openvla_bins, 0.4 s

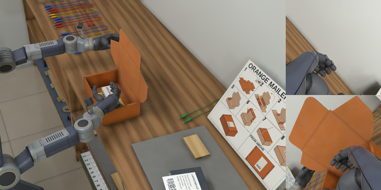R -157 -33 1538, -28 -64 72, 96 -15 24, 52, tips 15 13 125, 21 80 126, 4 81 126, -12 81 122, -27 83 110. L -94 -228 1741, 86 37 -36, -52 54 -66, 52, tips 15 -13 124, 21 -80 125, 4 -80 125, -12 -81 122, -27 -83 109. Base. Camera 1925, 4 -76 -65

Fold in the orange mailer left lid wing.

127 134 135 128 128 128 140 128 128 128 128 128 128 128 128 128 128 128 128 128 128 128 128 128 127 128 128 128 139 128 128 128 128 128 128 128 128 128 128 128 128 128 128 128 128 128 128
